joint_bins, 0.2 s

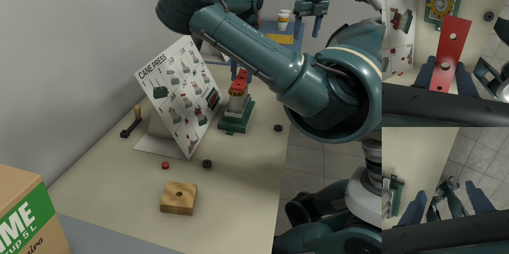R joints 114 73 -89 113 -74 109 -107, 371 -341 253, 1 0 -100, -51 -86 -1, 68. L joints 125 29 -105 116 119 -81 15, 350 76 221, -1 1 -100, -91 -42 0, 36. Torso joints 339. Base. Camera -116 742 570, 60 -58 -55, -71 -71 -2

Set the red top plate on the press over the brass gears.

128 128 128 128 128 128 128 157 124 95 134 99 132 128 135 56 128 128 128 128
